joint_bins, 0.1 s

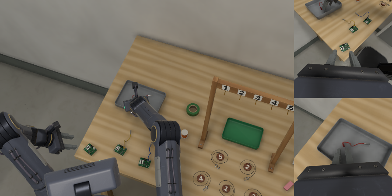R joints -25 79 1 59 138 -17 25, 666 142 791, 51 32 -80, 53 -85 0, 14. L joints 43 21 -6 123 49 41 35, 357 317 866, 41 -53 -74, -80 -60 0, 40. Torso joints 501. Camera -290 -252 2486, 50 17 -85, 29 -96 -2

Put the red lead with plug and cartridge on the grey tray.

127 120 129 134 128 126 129 44 128 128 128 128 128 128 128 93 128
